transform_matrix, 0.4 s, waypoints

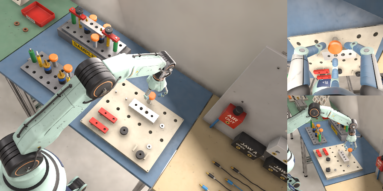R 573 -188 96, 0 0 -100, -60 -80 0, 55, tips 0 -35 146, 31 18 146, -31 18 146. Base. Camera -61 -377 1149, 48 18 -86, 57 -81 16
matrix: 0.797 -0.603 -0.004 0.573 -0.603 -0.797 -0.001 -0.188 -0.003 0.003 -1.000 0.096; gripper: 0.055; thumb: 0.000 -0.035 0.146; index: 0.031 0.018 0.146; middle: -0.031 0.018 0.146
base: 0.000 0.000 0.000

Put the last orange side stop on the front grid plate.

matrix: 0.798 -0.602 0.001 0.573 -0.602 -0.798 -0.004 -0.187 0.004 0.003 -1.000 0.074; middle: -0.032 0.018 0.146
